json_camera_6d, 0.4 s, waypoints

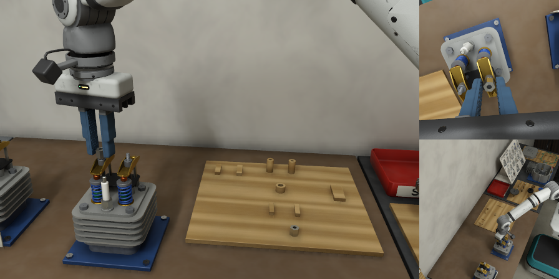R -174 13 671, 0 92 40, -94 -14 31, 19. Base. Camera 450, 0 -92 -40
{"arm": {"position": [-0.174, 0.013, 0.671], "rotation": [-0.343, 0.373, -0.862, -0.939, -0.138, 0.314], "gripper": 0.019}, "base": [0.000, 0.000, 0.000]}

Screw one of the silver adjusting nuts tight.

{"arm": {"position": [-0.174, 0.012, 0.671], "rotation": [-0.040, 0.396, -0.917, -0.999, -0.018, 0.036], "gripper": 0.000}, "base": [0.000, 0.000, 0.000]}
